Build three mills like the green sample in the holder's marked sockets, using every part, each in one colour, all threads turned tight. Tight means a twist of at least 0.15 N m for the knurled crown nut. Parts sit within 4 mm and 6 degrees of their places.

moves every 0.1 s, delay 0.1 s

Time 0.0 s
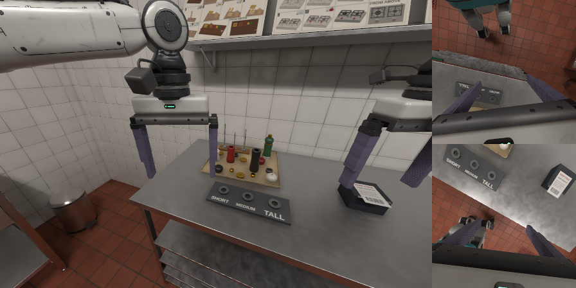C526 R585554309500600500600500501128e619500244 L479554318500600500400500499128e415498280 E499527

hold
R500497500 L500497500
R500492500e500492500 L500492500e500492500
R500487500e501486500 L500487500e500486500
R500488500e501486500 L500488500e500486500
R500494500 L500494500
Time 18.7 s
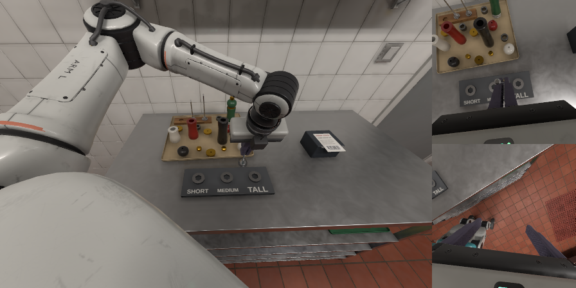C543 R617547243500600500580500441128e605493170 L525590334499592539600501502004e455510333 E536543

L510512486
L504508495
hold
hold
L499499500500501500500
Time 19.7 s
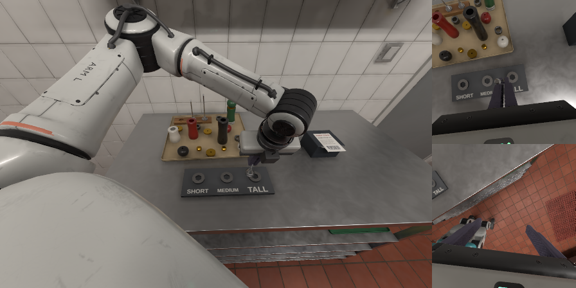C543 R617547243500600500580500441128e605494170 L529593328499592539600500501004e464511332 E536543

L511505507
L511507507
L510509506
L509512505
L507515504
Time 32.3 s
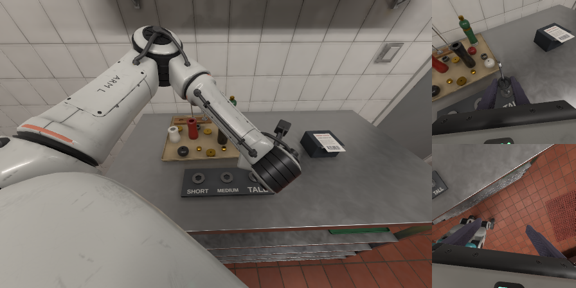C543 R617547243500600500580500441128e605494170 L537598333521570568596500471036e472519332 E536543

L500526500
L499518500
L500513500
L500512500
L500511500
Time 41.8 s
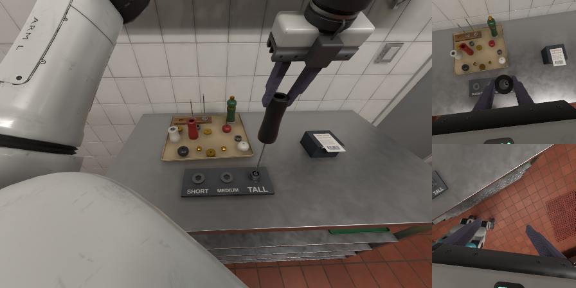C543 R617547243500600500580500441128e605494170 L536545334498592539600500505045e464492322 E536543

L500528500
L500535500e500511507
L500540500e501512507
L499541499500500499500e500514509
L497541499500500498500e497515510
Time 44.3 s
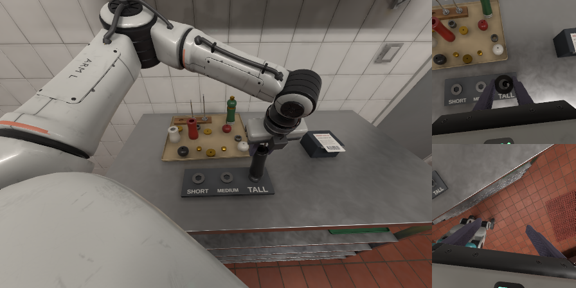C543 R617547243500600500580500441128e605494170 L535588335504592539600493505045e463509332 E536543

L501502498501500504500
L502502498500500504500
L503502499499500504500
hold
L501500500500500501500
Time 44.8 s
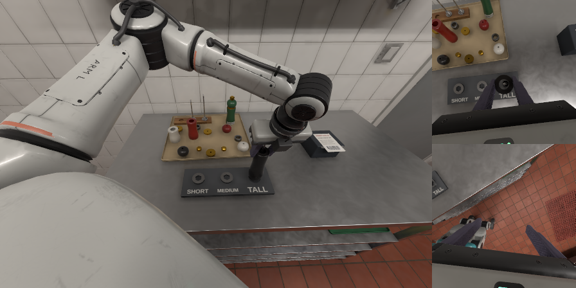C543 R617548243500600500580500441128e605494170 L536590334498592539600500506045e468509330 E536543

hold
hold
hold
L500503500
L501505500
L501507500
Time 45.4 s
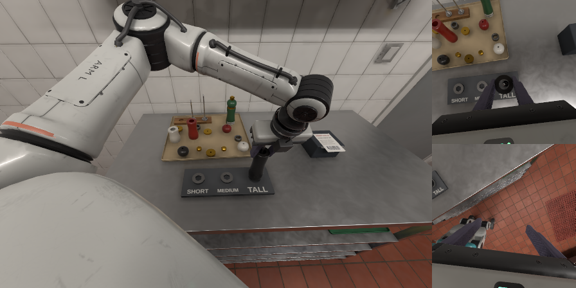C543 R617548243500600500580500441128e605494170 L536591334498592539600500506045e469510330 E536543

L500506500
L500503500
hold
hold
L500501500500500500515
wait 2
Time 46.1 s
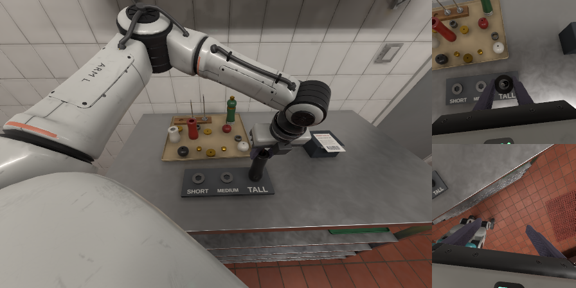C543 R617548243500600500580500441128e605494170 L537592334498592539600500506045e469511331 E536543

hold
hold
hold
L500494500
L500484500
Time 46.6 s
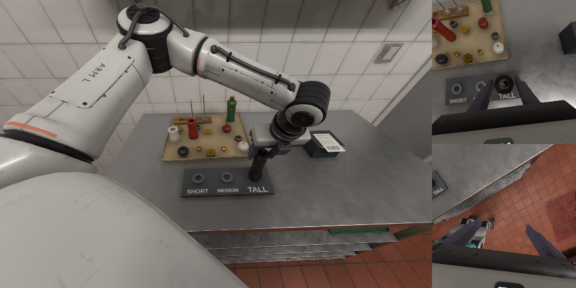C543 R617548243500600500580500441128e605494170 L536592334498592539600500506060e469511331 E536543

L499471501e494484495
L497458503e490479493
L489456510e481482496
L477464520e469488501
L467479529e461496505
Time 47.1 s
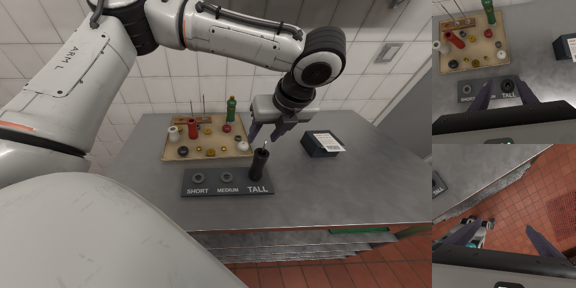C543 R617547243500600500580500441128e605494170 L533573337498592539600500505060e464503329 E536543

L462496534e457506508
L460507536e457511507
L459512536
L459512535
L459512535
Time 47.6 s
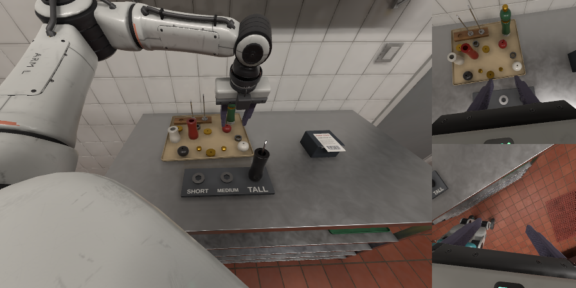C543 R617547243500600500580500441128e605494170 L512574356498592539600500505060e440506332 E536543

L460512535e462514497
L460512536
L460511536
L459512535
L459512535
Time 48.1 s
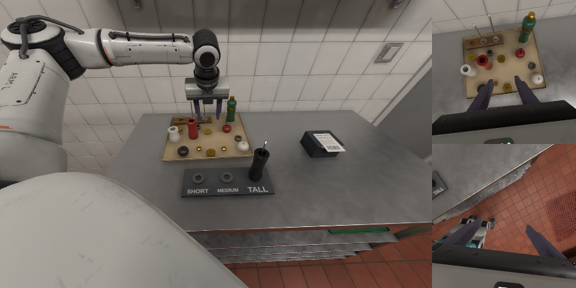C543 R617547243500600500580500441128e605494170 L490580376498592539600500505060e420515331 E536543

L460511536e477512492
L460511535e480511492
L460511535e484509493
L459512536
L460511536
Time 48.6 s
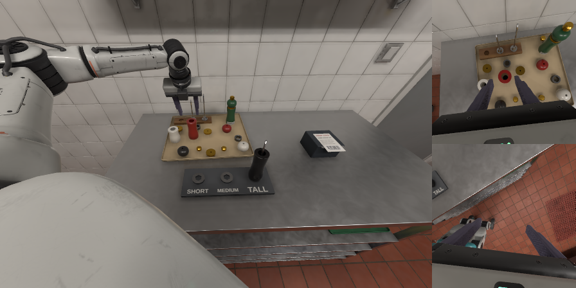C543 R617547243500600500580500441128e605494170 L467587396498592539600500505060e408522327 E536543

L461515534
L463521532
L471530526
L482539517
L491538509
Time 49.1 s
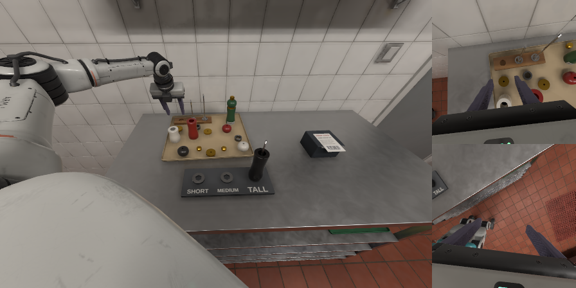C543 R617547243500600500580500441128e605494170 L448599413498592539600500506060e405528326 E536543

L497529503e504504503
L500516500
L502505500
hold
L500500500
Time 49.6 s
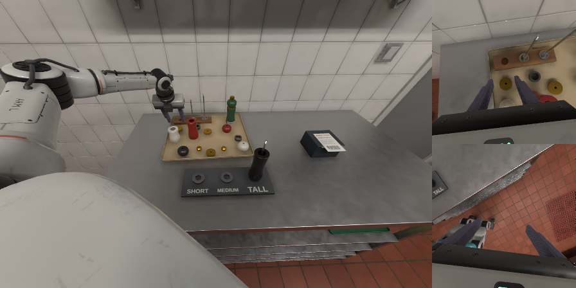C543 R617547243500600500580500441128e605494170 L447610414498592539600500506060e407530328 E536543

hold
L500500500
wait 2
L501508500500500500497
L502517500
L501521500
L500520500
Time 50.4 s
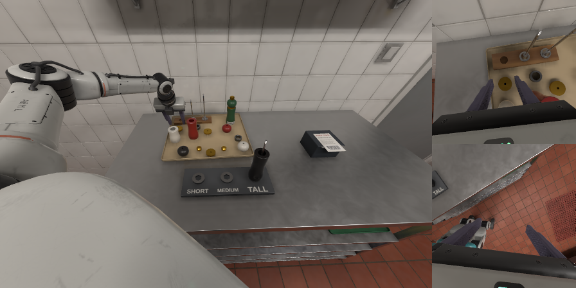C543 R617547243500600500580500441128e605494170 L448615414498592539600500506060e408531328 E536543

L500517500
L500512500
L500506500
hold
hold
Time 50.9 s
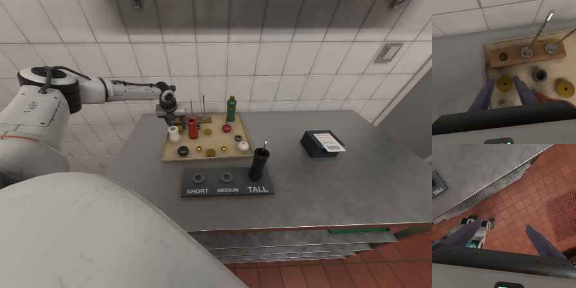C543 R617547243500600500580500441128e605494170 L447621414498592539600500506057e409534329 E536543

hold
L500500500500500500460
L500500500500500500460
L500500500500500500460
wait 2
L500500500500500500460
L500500500500500500490
L500500500500500500490
L500494500500500500490
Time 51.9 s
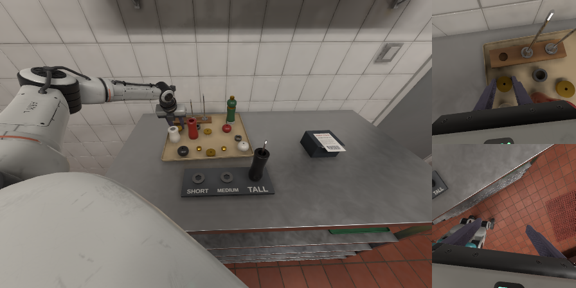C543 R617547243500600500580500441128e605494170 L447621414498592539600500506044e409534329 E536543

L500484500
L501471500
L502458499
L506452495e494486495
L513452488e496485496
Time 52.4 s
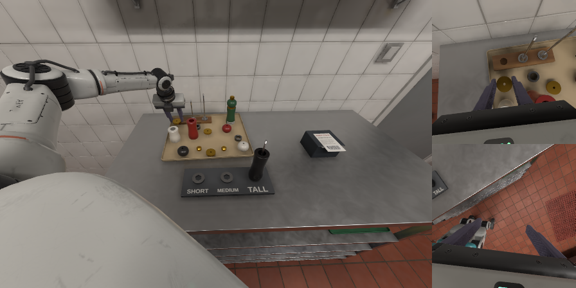C543 R617547243500600500580500441128e605494170 L448607414498592539600500506044e407531328 E536543

L522457481e498487497
L530467475e501490499
L536476470e504491501
L539482468e508490503
L540485466e512489505
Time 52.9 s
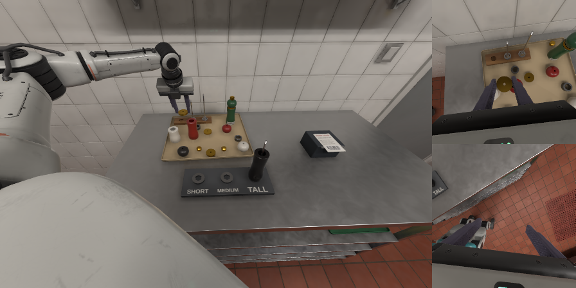C543 R617547243500600500580500441128e605494170 L465587399498592540600500506044e407524327 E536543

L540486466e515488506
L540486466e517487506
L540485466e521486507
L540485466e523486507
L540486467e527485507
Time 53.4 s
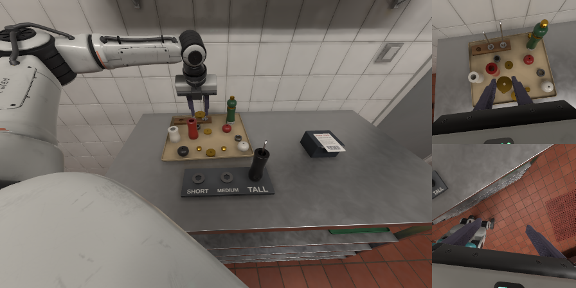C543 R617547243500600500580500441128e605494170 L485580382498592540600500506044e414518329 E536543

L540486467e529482505
L540486466
L540485466
L540486466
L540486467e538483499
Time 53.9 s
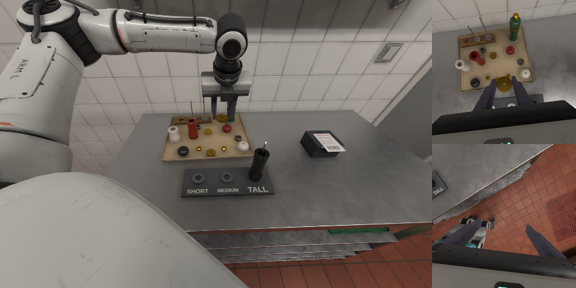C543 R617547243500600500580500441128e605494170 L507572363498592540600500506044e431509332 E536543

L540485467e539483496
L539485468e539485494
L537488469e537487492
L530493475
L519501484
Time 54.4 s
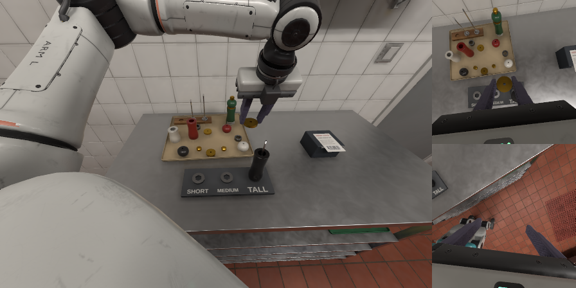C543 R617547243500600500580500441128e605494170 L528565345497592539600500506044e453500329 E536543

L509505492
hold
L500501500
hold
hold
hold
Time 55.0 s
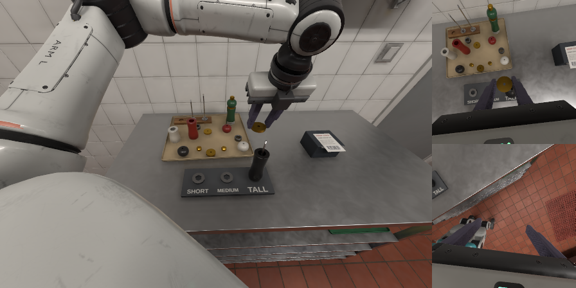C543 R617547243500600500580500441128e605494170 L531566342498592539600500506044e459500328 E536543

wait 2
L503500496
L506500491
L508501488
L508502488
L507502489
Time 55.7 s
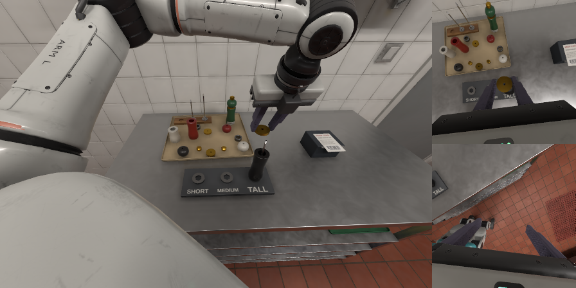C543 R617547243500600500580500441128e605494170 L534566338498592539600500506044e461500328 E536543

L507503491
L505504493
L503505495
L502505498500501500500
L501504500
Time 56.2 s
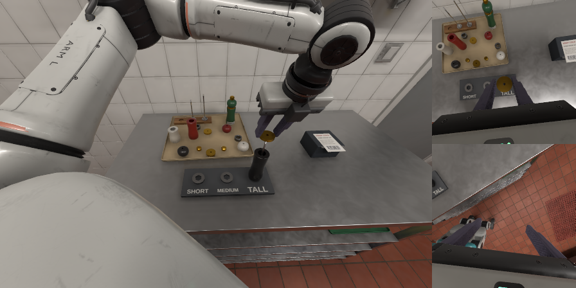C543 R617547243500600500580500441128e605494170 L537569334498592539600500505044e466500327 E536543

L500504500
L499505500
L499505500
L500504500e500499499
L500503500e501498499
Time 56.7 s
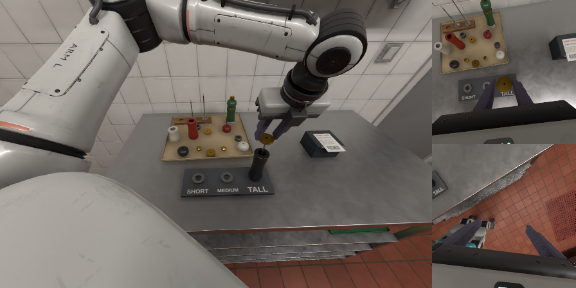C543 R617547243500600500580500441128e605494170 L537571334498592539600500505044e466501327 E536543

hold
hold
hold
L500508499
L500517499
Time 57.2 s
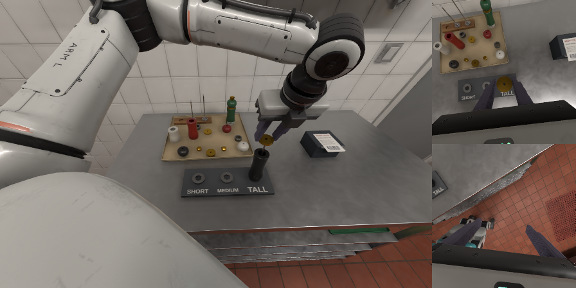C543 R617548243500600500580500441128e605494170 L537572334498592539600500505044e466501327 E536543

L499523499
L498532500
L500521502
L499512499
L500508499
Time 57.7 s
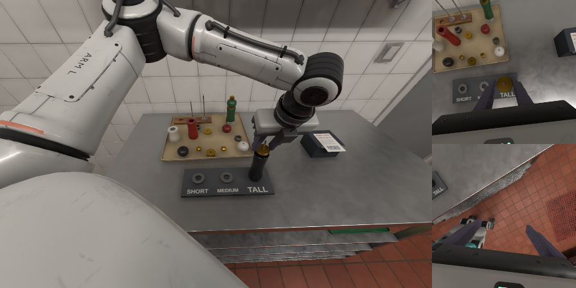C543 R617547243500600500580500441128e605494170 L536584334498592539600500505044e467506329 E536543

L501507501
L500505501
hold
L499500499
hold
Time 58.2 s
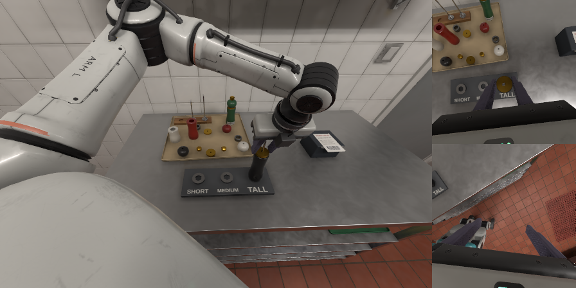C543 R617547243500600500580500441128e605494170 L536586334498592539600500505044e468507330 E536543

L500501500500500500522
hold
hold
hold
L500500500
hold
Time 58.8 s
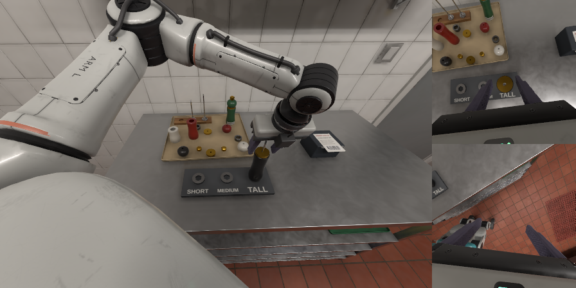C543 R617548243500600500580500441128e605494170 L536586334498592539600500505066e468507330 E536543

L500498500
L500490500e500492496
L500479500
L499465501
L494458503
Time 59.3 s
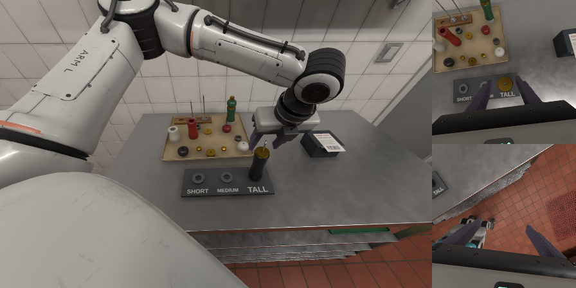C543 R617547243500600500580500441128e605494170 L536579334498592539600500505066e467504329 E536543

L480466509
L466482515e463494504
L458503519e457503507
L457519519e457512508
L458526519e458517507
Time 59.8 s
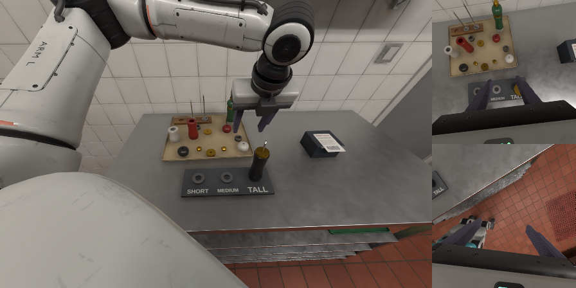C543 R617547243500600500580500441128e605494170 L521570341499592539600499505066e451500330 E536543

L458527519
L457527518
L457527518
L458526519
L458526519e461522492
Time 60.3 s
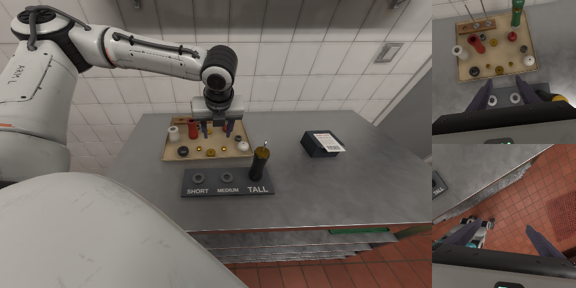C543 R617547243500600500580500441128e605494170 L497584352499592539600499505066e426512332 E536543

L458527518e461520488
L458527518
L458526519
L459526519
L461526517
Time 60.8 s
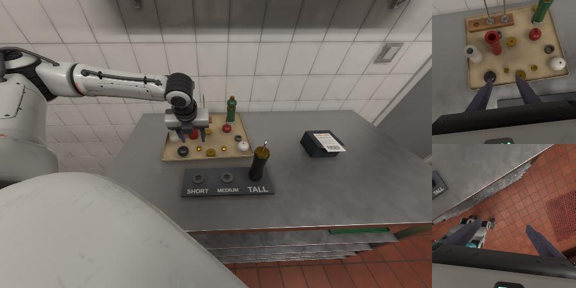C543 R617547243500600500580500441128e605494170 L474599362499592539600500505066e404525325 E536543

L465524515
L476521510
L488516505
L496508502
hold
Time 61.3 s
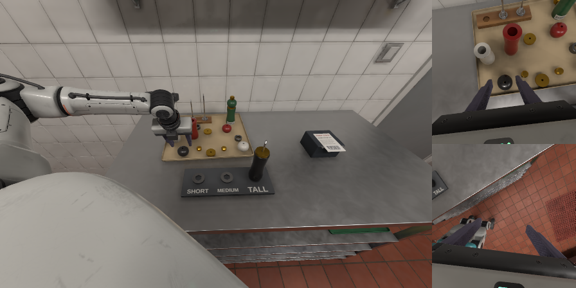C543 R617547243500600500580500441128e605494170 L461610368498592539600500505066e393534317 E536543

L500500500
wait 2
L501508500
L501517500
L500521500e504504505
L500520500e504505504
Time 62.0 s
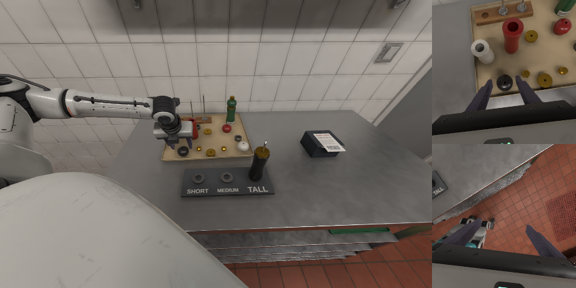C543 R617547243500600500580500441128e605494170 L461617368498592539600500505066e394535318 E536543

L500516500500500500500e503504504
L500511500
L501506500
hold
hold
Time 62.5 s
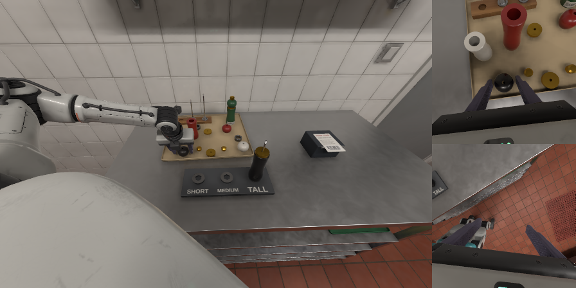C543 R617547243500600500580500441128e605494170 L461622368498592539600500505066e395536319 E536543

hold
L499500499500500500460
L500500500500500500460
L500500500500500500460
hold
L500500500499500500490
L500500500499500500490
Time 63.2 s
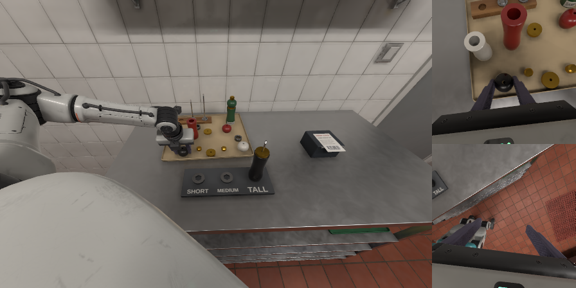C543 R617547243500600500580500441128e605494170 L461622368498592539600500505050e395536319 E536543

L501495500500500500490
L502486499
L509478496
L522472492
L533470488
